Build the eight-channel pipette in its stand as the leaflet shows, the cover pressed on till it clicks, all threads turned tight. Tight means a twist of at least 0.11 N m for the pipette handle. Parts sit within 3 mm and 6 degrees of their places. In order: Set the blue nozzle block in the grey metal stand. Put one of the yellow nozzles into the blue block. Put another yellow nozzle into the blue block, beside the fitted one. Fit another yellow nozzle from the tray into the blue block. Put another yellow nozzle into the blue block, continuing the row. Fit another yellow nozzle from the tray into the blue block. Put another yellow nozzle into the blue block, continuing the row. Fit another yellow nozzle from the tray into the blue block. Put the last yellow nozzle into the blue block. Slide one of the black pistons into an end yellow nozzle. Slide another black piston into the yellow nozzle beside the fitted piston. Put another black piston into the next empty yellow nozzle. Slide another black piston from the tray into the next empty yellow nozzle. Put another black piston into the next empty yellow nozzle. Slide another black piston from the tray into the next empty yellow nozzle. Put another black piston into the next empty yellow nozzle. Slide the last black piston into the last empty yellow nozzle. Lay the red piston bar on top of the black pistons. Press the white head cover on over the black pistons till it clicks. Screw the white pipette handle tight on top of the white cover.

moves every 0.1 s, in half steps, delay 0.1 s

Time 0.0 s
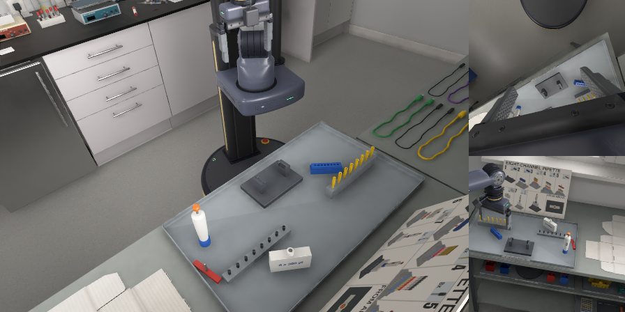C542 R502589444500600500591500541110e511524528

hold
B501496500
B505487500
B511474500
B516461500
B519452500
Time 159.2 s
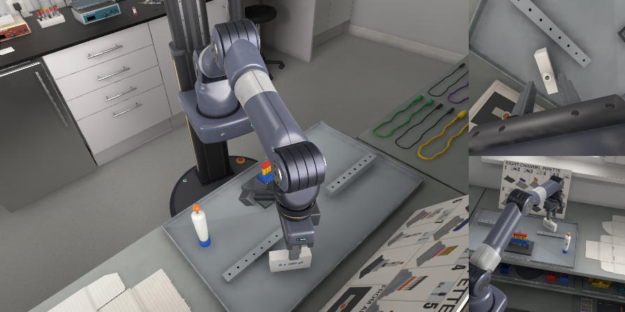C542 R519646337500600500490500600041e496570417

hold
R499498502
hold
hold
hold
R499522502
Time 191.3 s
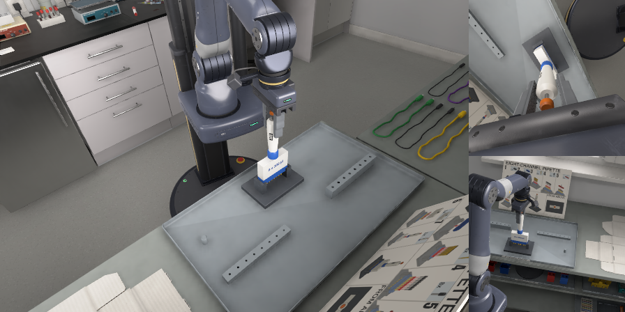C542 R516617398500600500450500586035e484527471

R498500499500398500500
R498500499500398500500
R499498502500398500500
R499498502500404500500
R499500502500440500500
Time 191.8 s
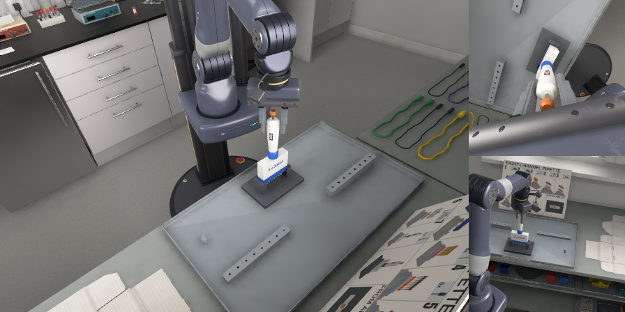C542 R516617398500600500400500506035e484527471

R498500499500478500500
hold
R499498502500500500491
hold
hold
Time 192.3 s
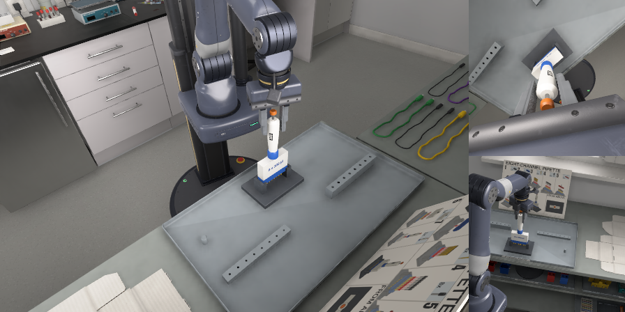C542 R516617398500600500402500479032e484527471

hold
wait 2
R498500499500544500500
R498500499500588500500
R499500502498604499500
R499500502498602499500
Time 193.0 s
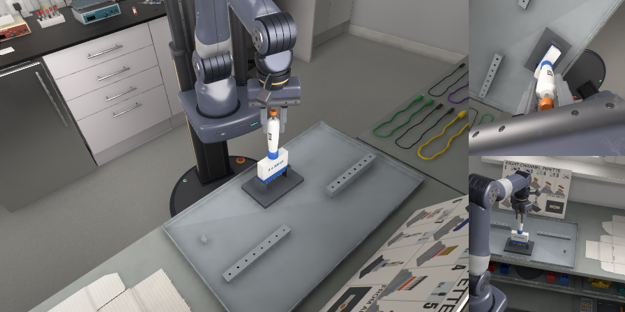C542 R516617398500600500401500512029e484528470

R500500500500602500500
R500500500500602500500
R499500502500602500500
R497500501500602500500
R497500501500602500500
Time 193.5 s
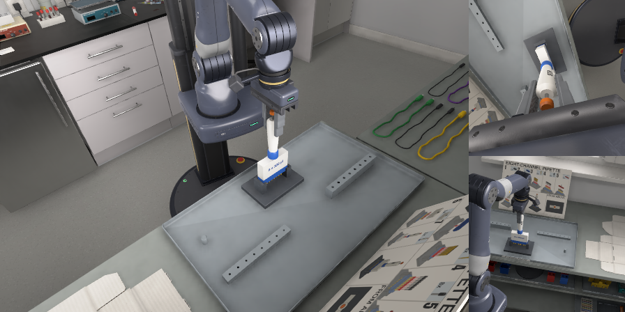C542 R516617398500600500454500589029e484527471

R499500502500604500500
R499500502500604500500
R500500500500604500500
R500500500500604500500
R499500502500602500500
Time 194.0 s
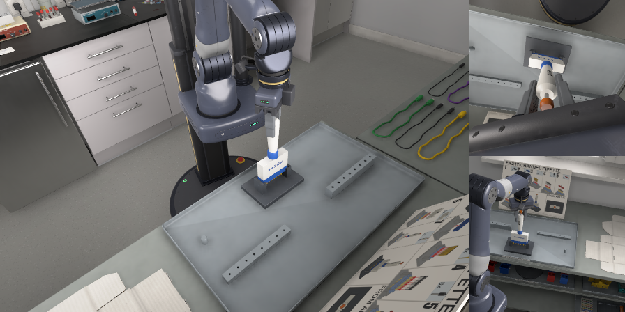C542 R516617398500600500548500588029e484527471

R497500501500604500500
R497500501500602500500
R499500502500602500500
R499500502500602500500
R499500502500602500500
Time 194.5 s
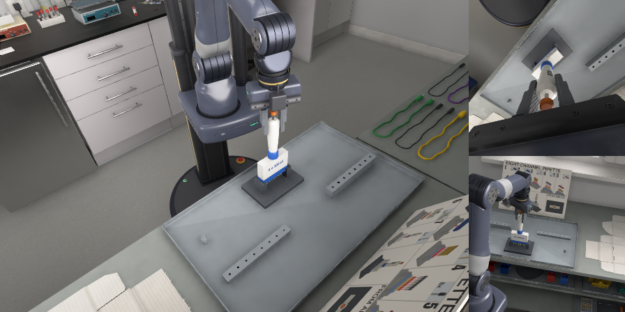C542 R516617398500600500600500509029e484527471

R499500502500602500500
R499500502500602500500
R500500500500604500500
R498500499502604501500
R497500501500604500500
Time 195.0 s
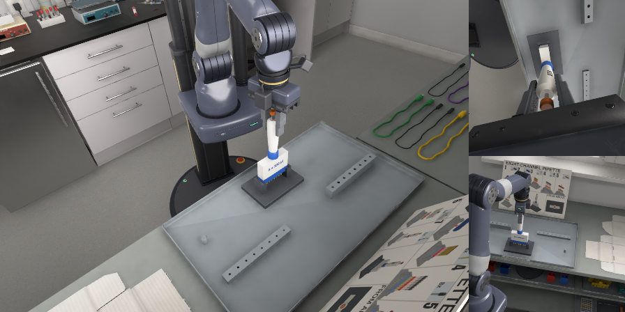C542 R516617398500600499564499423029e484527471

R499500502500602500500
R499500502500604500500
R499500502500604500500
R499500502500604500500
R499500502500602500500
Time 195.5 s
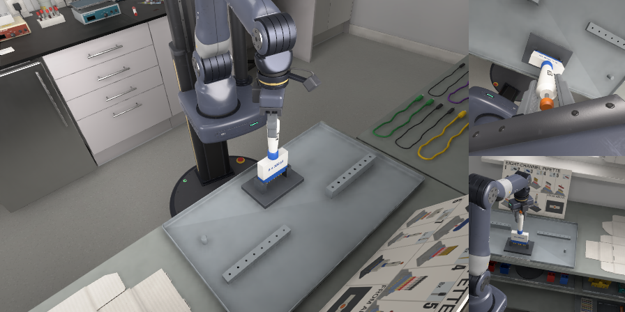C542 R516617398500600499471499404029e484527471

R500500500500596500510
R499500502500562500506
hold
hold
hold
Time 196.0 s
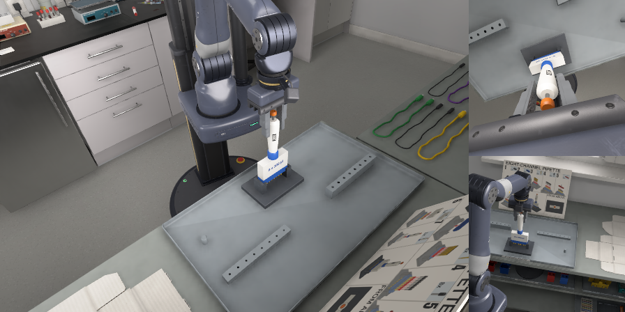C542 R516617398500600500419500442035e484527471

hold
R498498499500456500500
R498500499500414500500
R500500500500400500500
R499500502500398500500
R499498502500398500500
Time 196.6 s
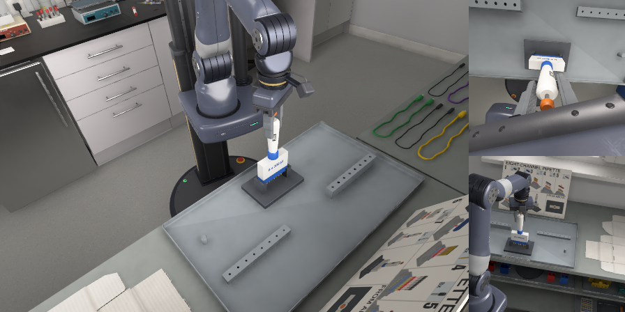C542 R516617398500600499458499409035e484527470

R497498501501396498500
R500498500501396498500
R500500500500398500500
R499500502500398500500
R497500501500398500500
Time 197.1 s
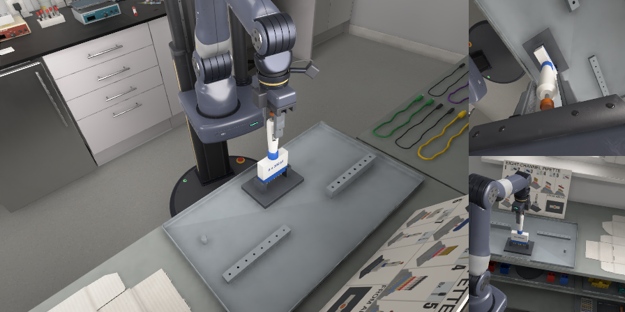C542 R516617398500600500552500414035e484527471

R497500501500398500500
R499500502500396500500
R500498500500398500500
R500498500500398500500
R499500502500398500500
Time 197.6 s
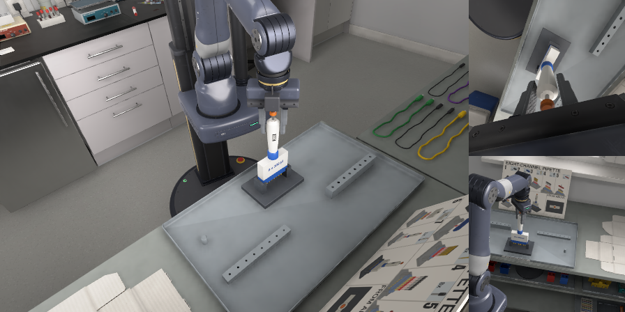C542 R516617398500600500600500495035e484527471

R499500502500396500500
R500498500500398500500
R498498499500398500500
R497500501500396500500
R499500502500396500500
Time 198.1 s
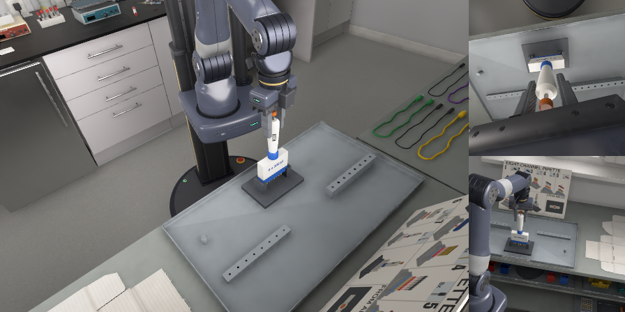C542 R516617398500600500560500580035e484527470

R499500502500396500500
R499498502500398500500
R498498499500398500500
R498498499500398500500
R499500502500396500500
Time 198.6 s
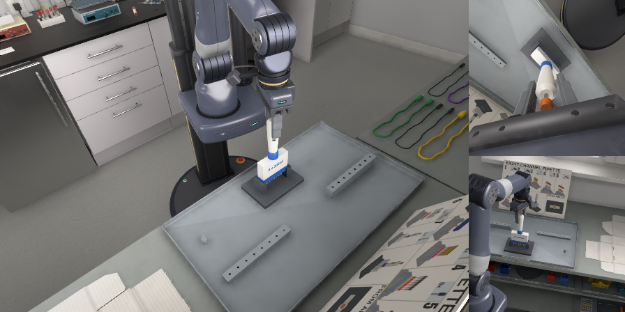C542 R516617398500600500468500595035e484527470

R499500502500396500500
R499500502500396500500
R500500500500396500500
R500498500500396500500
R497498501500404500500
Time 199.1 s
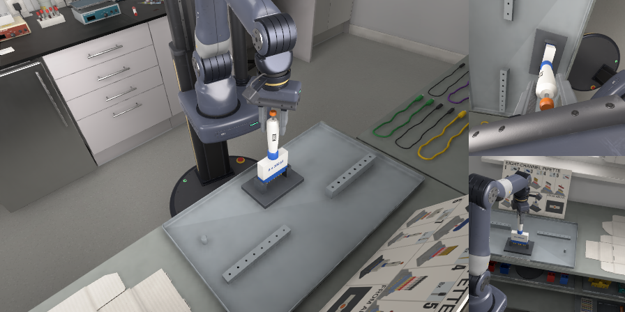C542 R516617398500600500403500526035e484528470

R497500501500442500500
R497500501500478500500
hold
R500498500498500499491
hold
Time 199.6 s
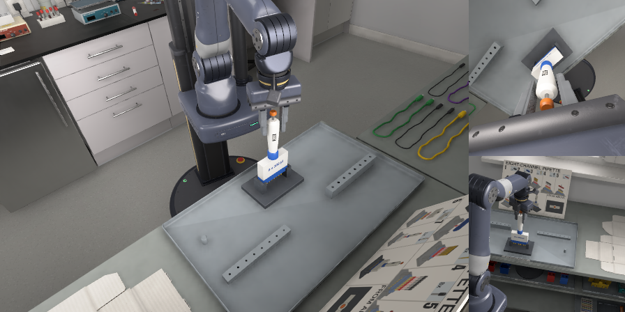C542 R515617398499600500402499479035e484528470

R499500502
hold
hold
hold
R499500502502542501500
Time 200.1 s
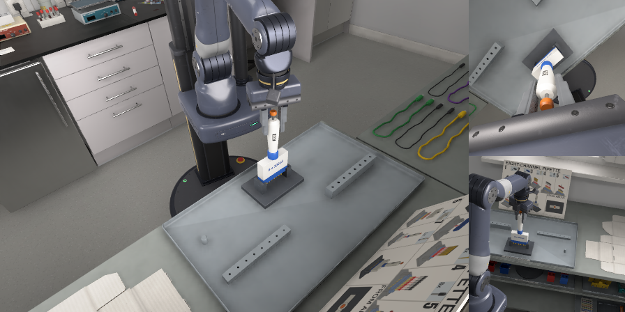C542 R516617398500600499402500480030e484527471

R499500502500584500500
R500500500500598500500
R500500500500596500500
R500500500500598500500
R497502501500598500500
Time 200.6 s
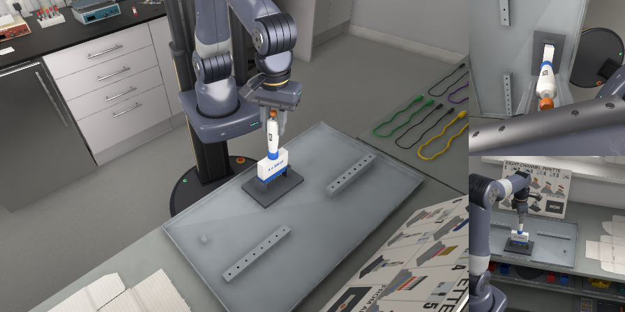C542 R516617398500600500415500553030e484527470

R497502501500598500500
R499502502500598500500
R499502502500598500500
R499502502500596500500
R499502502500596500500
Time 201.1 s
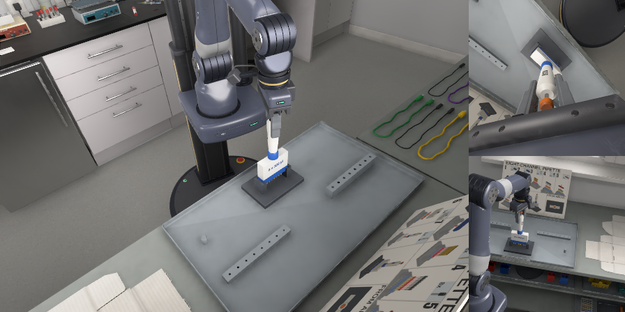C542 R516617398500600500492500600030e484527470

R499502502500598500500
R499502502500598500500
R500502500500598500500
R500502500500598500500
R499502502500592500500
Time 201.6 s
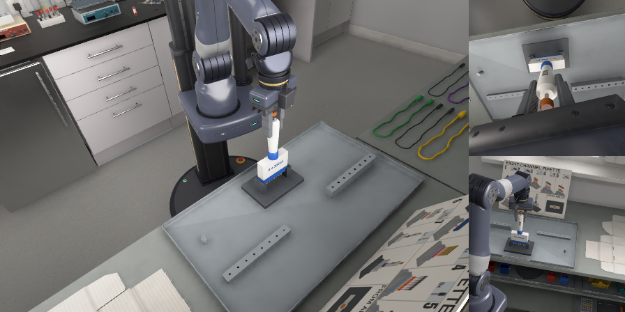C542 R516617398500600500574500567030e484527470

R499502502500558500500
R499502502500520500500
hold
hold
R499500502500502500521
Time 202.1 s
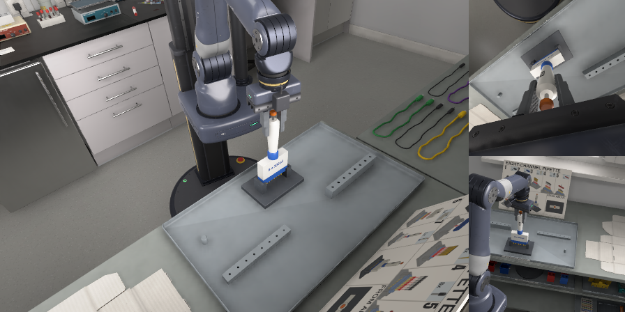C542 R516617398500600500593500537029e484528470

hold
R498500499
R498500499
R498498499
R499488502
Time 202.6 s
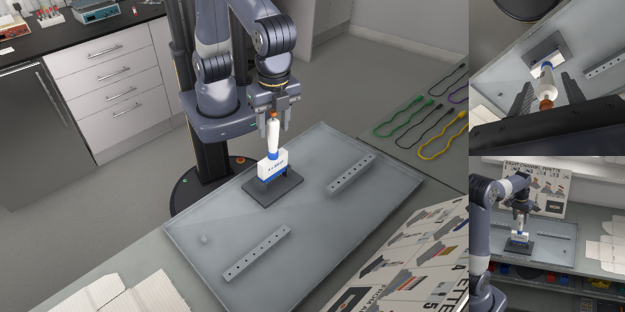C542 R516618398500600500593500537050e484528470

R499474502
R500456500
R500442500
R499432502
R497430501
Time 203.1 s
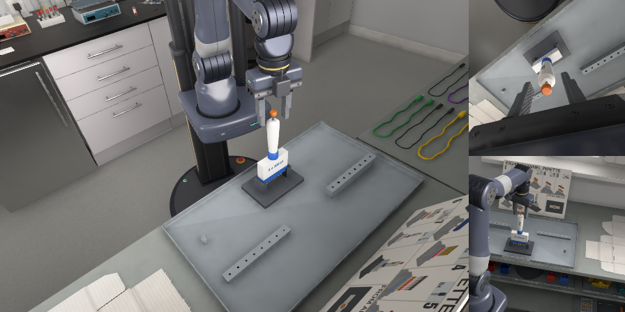C542 R516607398500600500593500537050e483527473

R498442499
R500458500
R500472500
R498482499
R497492501
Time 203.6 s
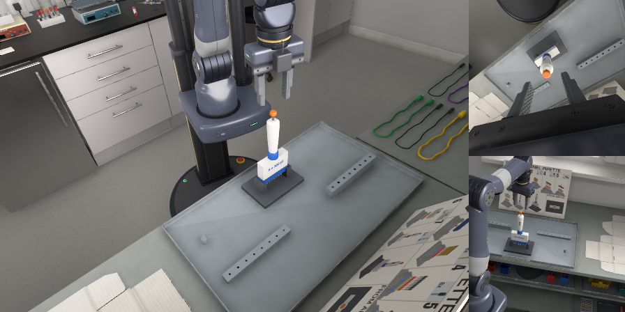C542 R516594398500600500593500537050e482526475

hold
hold
hold
hold
hold
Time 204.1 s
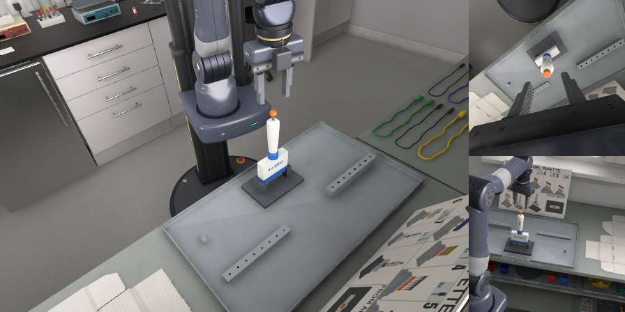C542 R515594398500600500593500537050e482526475

hold
hold
hold
hold
hold
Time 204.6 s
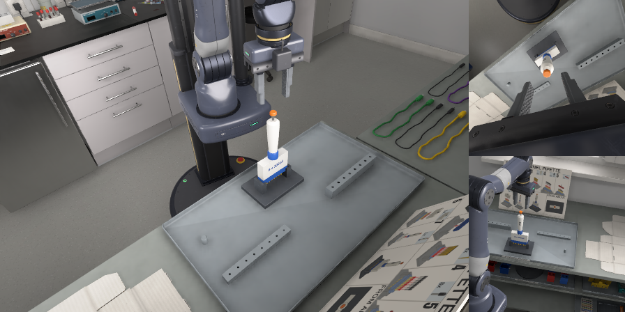C542 R515594398500600500593500537050e482526475

done
